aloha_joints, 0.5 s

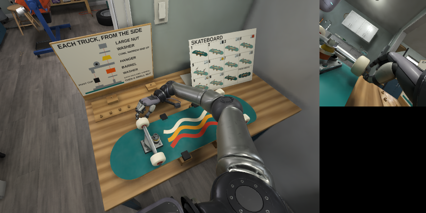R joints 71 45 84 60 -7 -87 -99, 471 -106 108, -33 68 -65, 1 69 72, 15, tips 13 21 104, 13 59 105, 5 37 61, -8 34 55. Torso joints 790. Base. Head -25 52. Camera 120 -35 635, 56 -26 -79, -42 -91 0
[1.240, 0.788, 1.467, 1.055, -0.115, -1.511, -1.736, 0.18, 0.013, 0.021, 0.104, 0.013, 0.059, 0.105, 0.005, 0.037, 0.061, -0.008, 0.034, 0.055, 0.790, 0.000, 0.000, 0.000, -0.435, 0.906]

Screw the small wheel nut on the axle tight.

[1.189, 0.767, 1.493, 1.000, -0.051, -1.568, -1.795, 0.15, 0.013, 0.024, 0.104, 0.013, 0.056, 0.105, 0.005, 0.037, 0.061, -0.008, 0.034, 0.055, 0.790, 0.000, 0.000, 0.000, -0.435, 0.906]
